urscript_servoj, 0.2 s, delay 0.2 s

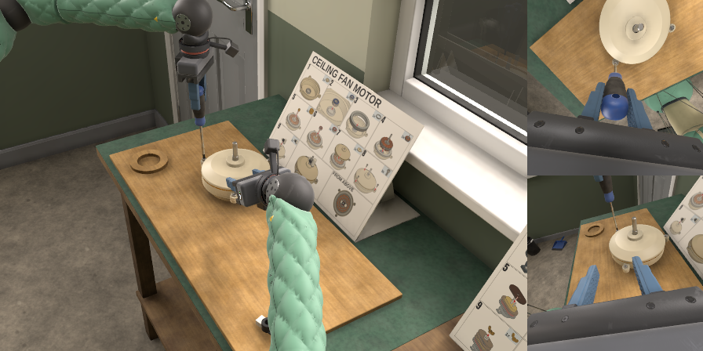R joints 78 48 -69 111 -58 46 -39, 735 -26 163, 2 91 -41, 100 -3 0, 52. L joints 119 46 -103 102 -69 94 9, 750 224 228, 0 0 -100, -71 -70 0, 32. Torso joints 457. Base. Camera 259 -941 936, 40 70 -60, 87 -50 0
servoj([1.3558, 0.8370, -1.2029, 1.9331, -1.0153, 0.8097, -0.6776]) # right
rq_move(135) # right
servoj([2.0765, 0.8092, -1.7934, 1.7879, -1.2109, 1.6427, 0.1634]) # left
rq_move(181) # left
set_torso([0.457])
set_base([0.000, 0.000, 0.0000])

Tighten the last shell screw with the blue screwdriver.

servoj([2.0047, 0.8183, -1.7026, 1.7853, -1.2531, 1.6882, -0.7352]) # left
rq_move(202) # left
set_base([0.000, 0.000, 0.0002])
